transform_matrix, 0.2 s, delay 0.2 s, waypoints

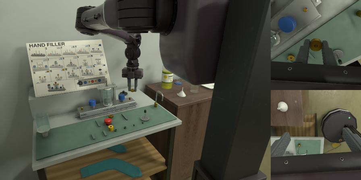R 420 -333 362, -1 0 -100, -96 -26 1, 110. L 512 102 137, 0 0 -100, -52 -85 0, 25. Camera -404 382 531, 88 -28 -39, -31 -95 1
right matrix: 0.262 -0.965 -0.007 0.420 -0.965 -0.263 0.005 -0.333 -0.007 0.006 -1.000 0.362; gripper: 0.110
left matrix: 0.854 -0.521 0.003 0.512 -0.521 -0.854 0.000 0.102 0.003 -0.001 -1.000 0.137; gripper: 0.025

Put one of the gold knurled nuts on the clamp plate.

right matrix: 0.263 -0.965 -0.007 0.419 -0.965 -0.263 0.004 -0.332 -0.006 0.006 -1.000 0.362
left matrix: 0.969 -0.247 0.001 0.531 -0.247 -0.969 0.002 0.127 0.001 -0.002 -1.000 0.157; gripper: 0.021
